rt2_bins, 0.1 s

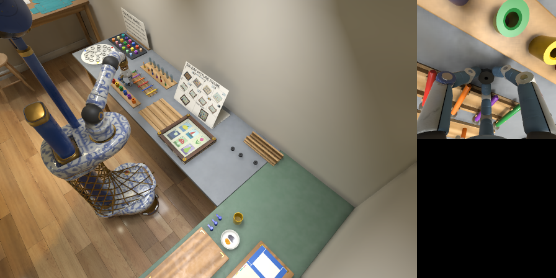R 413 489 838, -1 0 -100, -12 99 0, 23, tips 0 -20 147, 17 10 147, -17 9 146. Base. Camera 67 -1133 2186, 33 49 -81, 82 -57 0

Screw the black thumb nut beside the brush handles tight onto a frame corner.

0 128 127 138 128 128 128 240 128 128 128 128 128 128 128 128 128 128 128 128
